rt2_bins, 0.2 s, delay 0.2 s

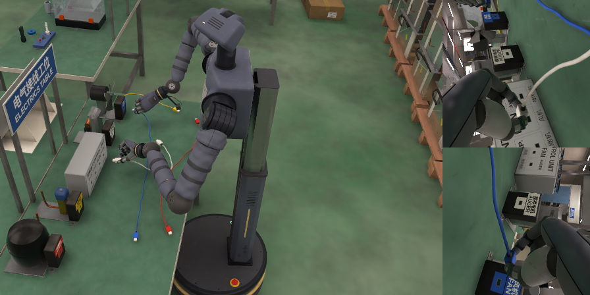R 440 -378 89, 68 -36 -64, 47 88 1, 6, tips 15 33 124, 16 61 125, 7 45 63, -10 43 56, -22 42 51. L 475 -17 89, 76 8 -64, -10 100 0, 6, tips 15 -32 124, 15 -61 125, 6 -45 63, -10 -43 56, -22 -41 51. Base. Camera 158 1471 1481, -6 -75 -66, -100 2 7

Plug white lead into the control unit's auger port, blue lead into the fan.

0 129 115 130 128 128 149 255 128 128 128 128 128 128 128 128 128 128 128 128 128 128 128 130 115 130 127 128 115 254 128 128 128 128 128 128 128 128 128 128 128 128 128 128 128 128 128 128
